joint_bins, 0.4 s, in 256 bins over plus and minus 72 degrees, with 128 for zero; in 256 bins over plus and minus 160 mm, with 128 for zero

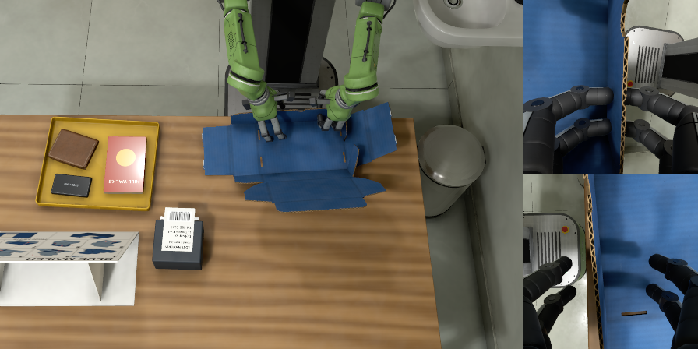R joints -6 -33 68 66 63 -121 51, 419 -70 850, 0 36 -93, 100 1 0, 80, tips 18 -48 146, 18 48 147, -18 48 147, -18 -49 147. L joints -12 -29 74 53 65 -134 70, 400 66 850, -18 -23 -96, -98 -6 20, 0, tips 19 10 129, 18 -5 128, -18 -6 130, -18 9 129. Torso joints 735. Base. Camera 1250 -186 2399, -40 4 -92, 1 100 4

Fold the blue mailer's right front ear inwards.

148 140 134 103 152 104 124 162 128 128 128 128 128 128 128 128 128 128 128 128 128 128 128 128 128 128 128 0 128 128 128 128 128 128 128 128 128 128 128 128 128 128 128 128
